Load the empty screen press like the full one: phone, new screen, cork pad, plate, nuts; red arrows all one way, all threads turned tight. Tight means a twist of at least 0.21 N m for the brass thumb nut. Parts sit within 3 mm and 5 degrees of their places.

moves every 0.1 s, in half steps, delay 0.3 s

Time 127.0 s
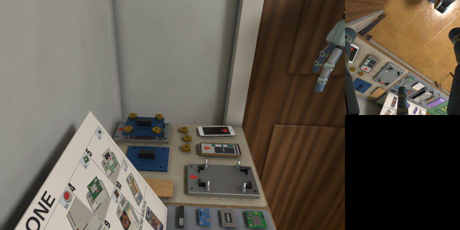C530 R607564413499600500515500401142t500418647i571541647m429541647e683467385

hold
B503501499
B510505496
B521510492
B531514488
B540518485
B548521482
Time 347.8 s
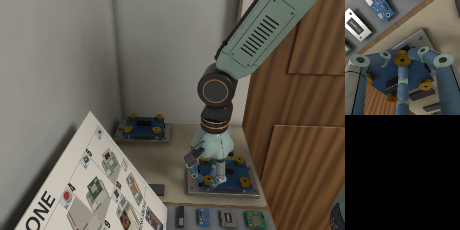C530 R525615374500600500483500599022t500481647i516509646m483509646e574482359

R502500499502616499500
R502500499502618499500
R502500499502618499500
R502500499502616499500
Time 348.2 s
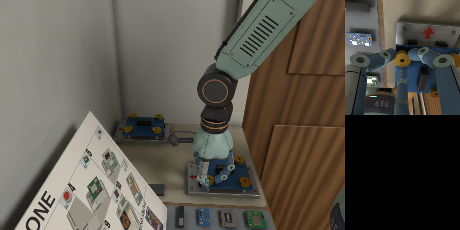C530 R525615374500600500556500583022t500481647i516509646m483509646e574482359

R502500499500608500500
R500500500500568500500
hold
hold
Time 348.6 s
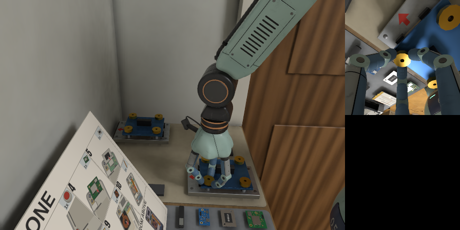C530 R525615374500600500600500508022t500481647i516509646m483509646e574482359

hold
R502502499498496501500t500506498i493497497m506495497
R502500499498486501500t500499500i501500500m501500500
R500498500498466501500t500498500i502501500m498501500
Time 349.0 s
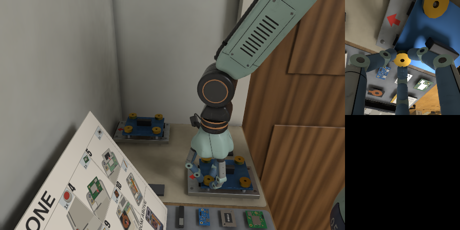C530 R525615374501600500599499489022t500481647i516509646m483510646e574482359

R500496500499444503500t500496500i504501500m497503500
R500496500499424503500i504501500m496503500
R500494500498412501500m497502500
R500496500498410501500t500498500i502501500m499501500
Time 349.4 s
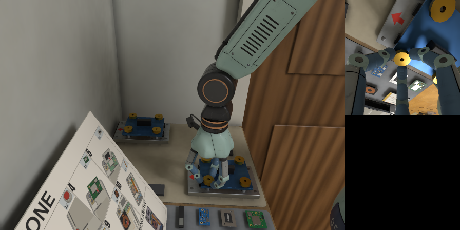C530 R525615374501600500600499508026t500478647i518510647m482510646e575482359

R500500500500408500500
R500502500500406500500t500499499i501501499
R500504500498408501500i501501500
R500506500498408501500
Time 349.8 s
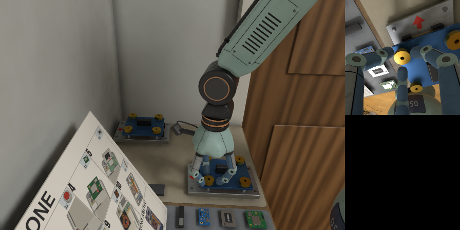C530 R525614374500600500574500567033t500475647i521511647m479512646e575481359

R500506500500412500500
R500504500500446500500
R500502500500482500500
hold
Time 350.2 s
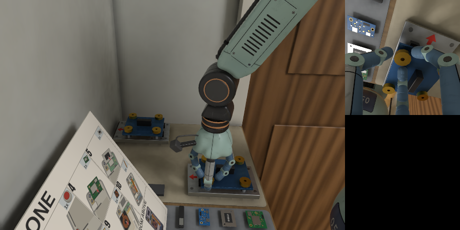C530 R525615374500600500513500599034t500475646i522512647m479513646e575482359

hold
Rt500504500i495498500m504497500
R500500500500504500500
R498500501500508500500t500504500i495497500m504497500
R498500501499514498500t500504500i495497500m504498500
